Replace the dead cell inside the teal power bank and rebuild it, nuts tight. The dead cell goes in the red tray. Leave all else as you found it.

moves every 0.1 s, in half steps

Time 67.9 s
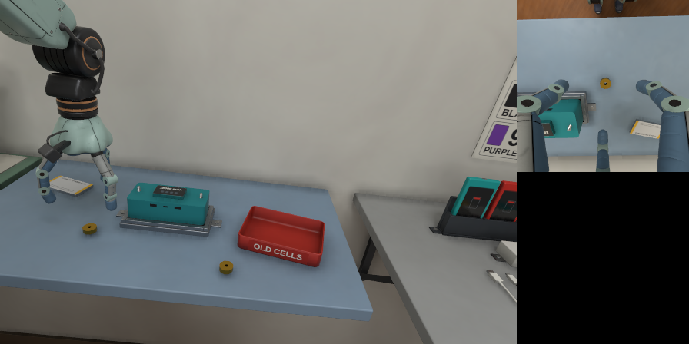C526 R433578382500600500417500555110t500436647i554531647m446531647e420473307

R546466528498540501500i502501499
R551486532500546500500
R554498533500548500500
R555502532500548500500
R554502533500546500500
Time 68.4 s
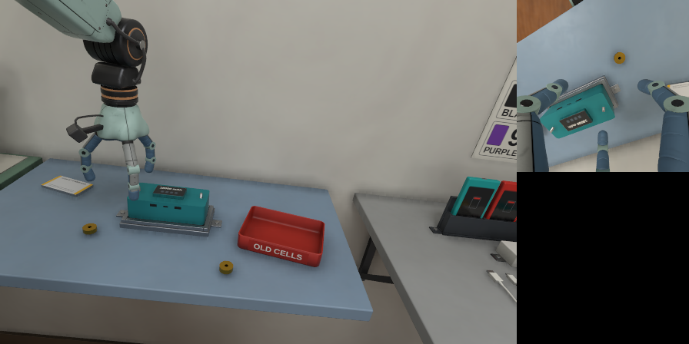C526 R447575391499600500448500585112t500436647i556532647m445532647e426478313

R554500533502546499500
R554500533502548499500
R554500533500546500500
R550504530500544500500
R544510528500540500500
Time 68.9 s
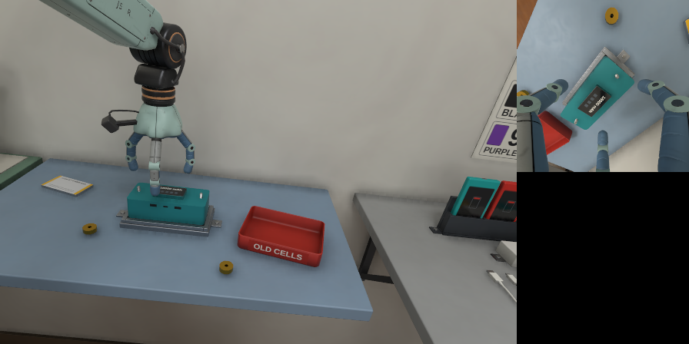C526 R461576399499600500488500599112t500436647i556532647m445532646e433486320

R535516520501530497500
R523522513501520497500
R511520508
R504518503
R500510500500500500500
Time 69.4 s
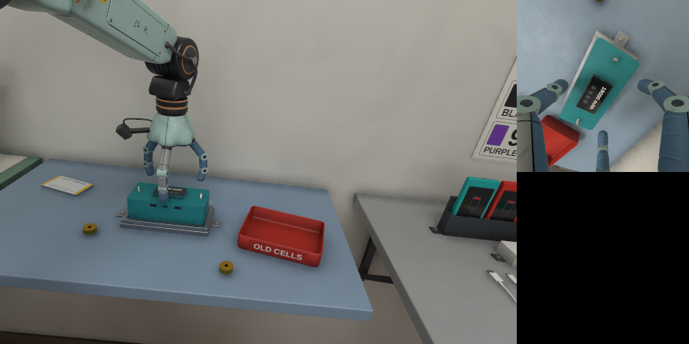C526 R466580402500600500501500600112t500436647i556532647m445532646e436492324

hold
R500500500
hold
R500502500
R500510500
R501520502t500507500i495497500m505497500
R501528502t500513500i489494500m511494500
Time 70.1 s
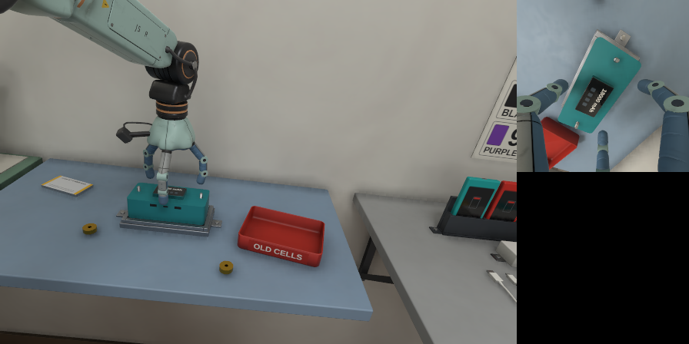C526 R466583402500600500501500600110t500437647i555532646m446531646e436493325

R500530500i489494500m511494500
R500524500t500498500i489494500m511494500
R501518502i499499500m501498500
R500514500t500503500i496496500m504495500
R500508500t500511500i494494500m507494500
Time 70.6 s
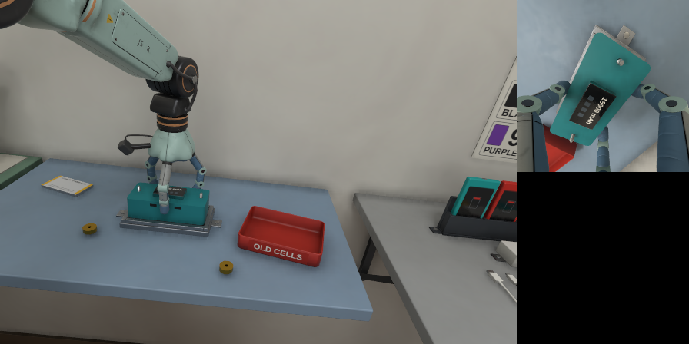C526 R466589402500600500501500600092t500440647i544526646m456526646e437495326

R500504500t500513499i491492499m509492499
Rt500514499i487489498m513490498
Rt500518499i488489498m511489498
Rt500516499i490489498m510489498
Rt500515499i493488498m507488498
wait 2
R500498500i494488499m506488499
